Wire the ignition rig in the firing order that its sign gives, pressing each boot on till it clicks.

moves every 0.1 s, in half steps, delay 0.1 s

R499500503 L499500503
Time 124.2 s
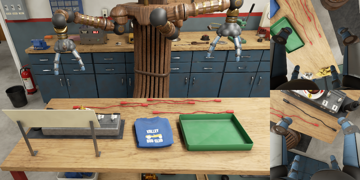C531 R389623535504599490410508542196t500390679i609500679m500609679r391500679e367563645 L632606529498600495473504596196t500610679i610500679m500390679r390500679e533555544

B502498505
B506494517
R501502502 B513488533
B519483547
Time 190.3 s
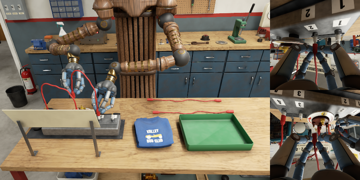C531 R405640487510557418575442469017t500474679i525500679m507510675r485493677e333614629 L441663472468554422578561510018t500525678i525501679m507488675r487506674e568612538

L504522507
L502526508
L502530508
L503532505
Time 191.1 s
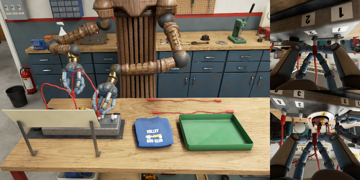C531 R405640488510557418575442469017t500474679i525500679m507510675r485493677e333614629 L442666473467552421578562509023t500526678i525501679m503483677r483502676e569615539

R501500502 L498494497
Lm489518489r520488486
L501500502
hold
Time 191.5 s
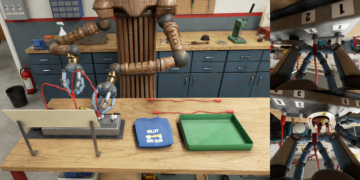C531 R405641487510557418575442469017t500474679i525500679m507510675r485493677e333614629 L442665472468554422578561510020t500526679i525501679m506487675r486505675e568613538

hold
hold
Lm497495499r497497498
Lm499490500r490499500
Lm499490500r490499500
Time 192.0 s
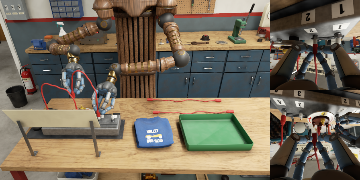C531 R405640487510557418575442469017t500474679i525500679m507510675r485493677e333614629 L441665472468554422578561510021t500526678i525501679m506485674r485505673e568613538

Lm499490500r490500500
Lm498491501r491499501
Lm497496503r496498503
Lm497501503r502497503
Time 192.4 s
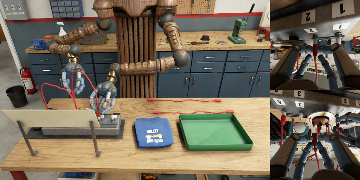C531 R405640487510557418575442469017t500474679i525500679m507510675r485493677e333614629 L441665472468554422578561510033t500526679i525501679m504473675r472503674e568613538

Lm497503502r505498502
Lm498503501r503498502
Lm499501501r501499502
hold
hold
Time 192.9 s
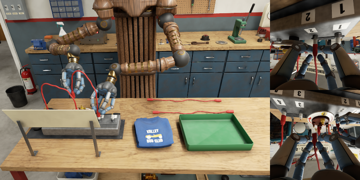C531 R405640487510557418575442469017t500474679i525500679m507510675r485493677e333614629 L441665472468554422578561510032t500526679i525501679m500475679r475500679e568613538

L507496517
L513490531m500501500
L520486546
R505500504500502500500 L525482555e522498501
R514500501500508500500 L537478560e529494502
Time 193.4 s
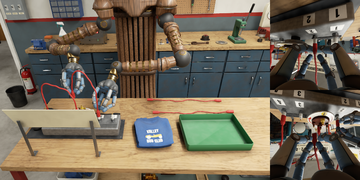C531 R405640487510557418575442469017t500474679i525500679m507510675r485493677e333614629 L444663478467554422578561510031t500526679i525501679m500475679r475500679e571614539

R529502497500514500500 L545474559501498497500e534494503
R544504496500522500500 L561472550501496497500e545492506
R555504496500530500500 L572470542501496497500e556488509
R563502494500536500500 L579468533502494496500e562486511
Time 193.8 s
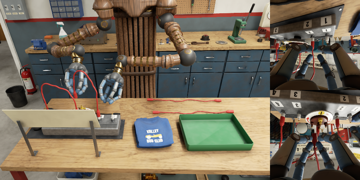C531 R410641486502557418571441461017t500474679i525500679m507510675r485493677e337619621 L454657490469554422579561511031t500526679i525501679m500475679r475500679e580612540

R568502491498540501500 L581468529502494496500e561484514
R569506488498540501500 L575472526503494498500e559484515
R563508485501538502500 L564476523e552482514
R540512470501528502500 L550478520501496497500e539490512
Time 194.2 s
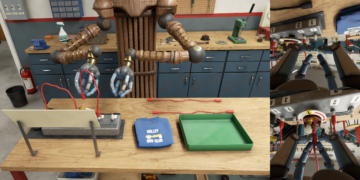C531 R422641484480557420558441444017t500474679i525500679m507510675r485493677e351627596 L471651496472556422579559515031t500526679i525501679m500475679r475500679e594608542

R516516459498518501500 L541484516e529492511
R497516463498510501500 L526490513501498497500
R493512472 L517494509
R495508482 L509496504500498500500
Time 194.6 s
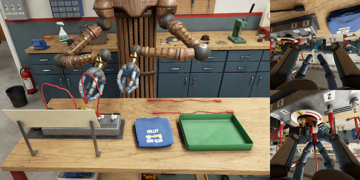C531 R426644476468557424549441435017t500474679i525500679m507510675r485493677e361629583 L480647499474557422580558516031t500526679i525501679m500475679r475500679e601606544

R498504492
R501500497
R503500501
L502502503
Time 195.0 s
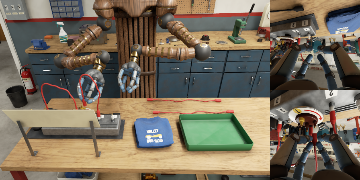C531 R425645473468557424549441435017t500474679i525500679m507510675r485493677e362629583 L481646499475557422580558517031t500526679i525501679m500475679r475500679e602606545

hold
R504502502
R503516501499500498500e511504491
R503530498498502497500e513512495
R503530501
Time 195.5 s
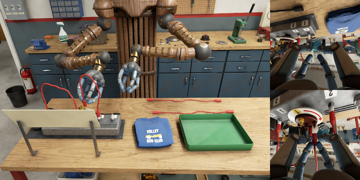C531 R425647473468557424548441436017t500474679i525500679m507510675r485493677e362629583 L481646499475557422580558517031t500526679i525501679m500475679r475500679e602606545

R504522502
R503520505
R503518505
R502510503
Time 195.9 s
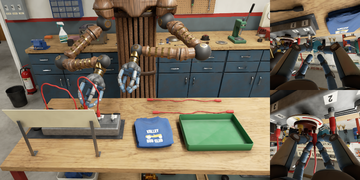C531 R425652472468557424547440436017t500474679i525500679m507510675r485493677e362632585 L481646499475557422580558517031t500526679i525501679m500475679r475500679e602606545

hold
hold
hold
hold
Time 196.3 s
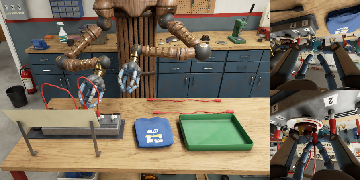C531 R425653473468556424547440436017t500474679i525500679m507510675r485493677e362633586 L481646499475557422580558517031t500526679i525501679m500475679r475500679e602606545

R505510504
R504518507
R504524507
R503526505
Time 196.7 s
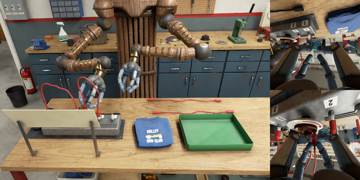C531 R425655473468556423547439436018t500474679i525500679m505512676r484494677e362634586 L481646499475557422580558517031t500526679i525501679m500475679r475500679e602606545

R503532505
R505534504
R504530502
R503520501
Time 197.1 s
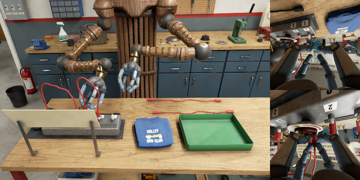C531 R426657474468555423547439437022t500474679i525500679m502516677r480498679e363636588 L481646499475557422580558517031t500526679i525501679m500475679r475500679e602606545

R501506497e510490481
R499494494e508484477
R500492496
Rm491486492r517508491
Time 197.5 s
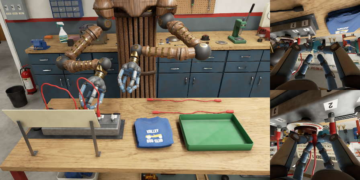C531 R426656473468556424547440436019t500474679i525500679m505512676r484494678e362634587 L481647499475557422580558517031t500526679i525501679m500475679r475500679e602606545

hold
hold
Rm499508500r495501499
Rm500510500r490500500
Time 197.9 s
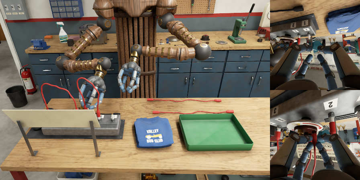C531 R426656473468557424547440436018t500474679i525500679m505512676r484494678e362634586 L481646499475557422580558517031t500526679i525501679m500475679r475500679e602606545

R501500502m500510500r490500500
Rm500510500r490500500
Rm498508501r496503501
Rm496504502r500504501
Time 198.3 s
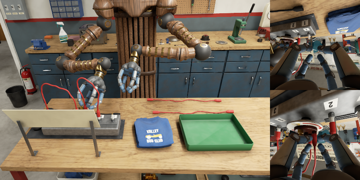C531 R425656473468557424547440436030t500474679i525500679m505523675r473494677e362634586 L481646499475557422580558517031t500526679i525501679m500475679r475500679e602605545

Rm496501503r502504502
Rm497499502r503503501
hold
Rm499499501
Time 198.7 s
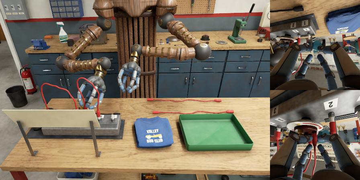C531 R425656473468557424547440436033t500474679i525500679m500526678r474499679e362634586 L481646499475557422580558517031t500526679i525501679m500475679r475500679e602605545

hold
Rr500501500
R504500507
R509494520
R517488538
R533482557503498501500 L515500505501502497500
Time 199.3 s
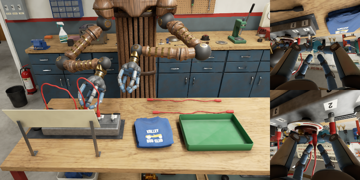C531 R426655474468557424547440436032t500474679i525500679m500525679r475500679e362634587 L481646499475557422580558517031t500526679i525501679m500475679r475500679e602606545

R548480567506494503500e517496477 L533500509503504494500
R564484563511490507500e526486457 L565500513507508489500
R575488554518486511500e537482444 L594500515511512487500e594452543
R580492544520482511500e546482439 L607498517512514484500e604442553
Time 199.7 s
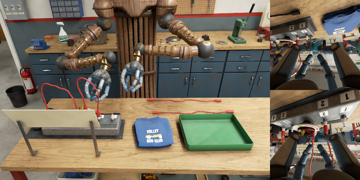C531 R435652487471559425551444435032t500474679i525500679m500525679r475500679e364634584 L488646500475560424583554516031t500526679i525501679m500475679r475500679e609602547

R579494538520480511500e549480440 L608498519513514483500e598438559
R575498535521480513500e551480441 L605500518514514480500e589436562
R573498532521480513500e555480443 L604500516514516480500e581430564
R571500528522480510500e552470442 L605502518514516480500e573426567
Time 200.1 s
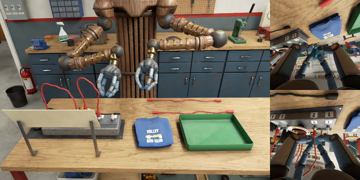C531 R452651495475568431565459436032t500474679i525500679m500525679r475500679e372630572 L511646503476570432590541511031t500526679i525501679m500475679r475500679e632588560

R571500528522480510500e544442436 L605502518514514480500e561426566
R571502528523480512500e539418431 L603502519517514481500e550426563
R569504527523478512500e543408434 L603504519516516479500e540424558
R569504527523478512500e546408439 L601506520516516479500e531426554
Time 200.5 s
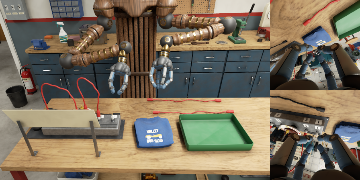C531 R468651501479577439577475442032t500474679i525500679m500525679r475500679e382618559 L534647507480580443596527503031t500526679i525501679m500475679r475500679e648571577

R568504530526478513500e552408445 L601506520516516479500e519428549
R568506530526476513500e557410451 L601508520516518479500e510432542
R567508528526476513500e561412458 L600510521515518478500e502440531
R565510529528476512500e565416465 L595510521517516477500
